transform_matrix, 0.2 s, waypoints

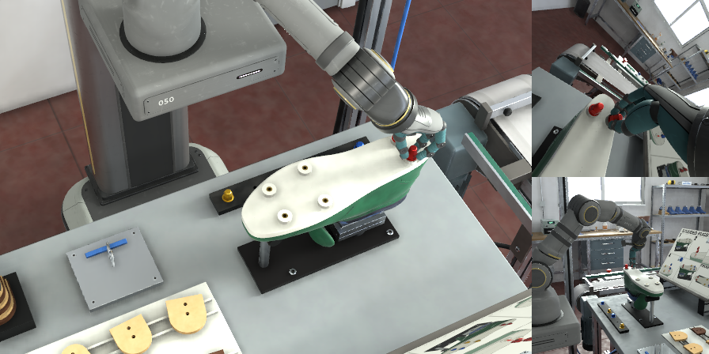R 514 211 204, 0 -1 -100, 25 97 -1, 8, tips 12 29 105, 20 48 105, 5 51 105. Base. Camera 1104 -370 1223, -51 29 -81, 44 90 5
matrix: -0.967 0.253 -0.005 0.514 0.253 0.967 -0.006 0.211 0.003 -0.007 -1.000 0.204; gripper: 0.008; thumb: 0.012 0.029 0.105; index: 0.020 0.048 0.105; middle: 0.005 0.051 0.105
base: 0.000 0.000 0.000

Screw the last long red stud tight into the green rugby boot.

matrix: -0.699 0.715 0.000 0.514 0.715 0.699 -0.008 0.211 -0.006 -0.006 -1.000 0.204; gripper: 0.000; thumb: 0.015 0.044 0.100; index: 0.020 0.044 0.104; middle: 0.005 0.044 0.102
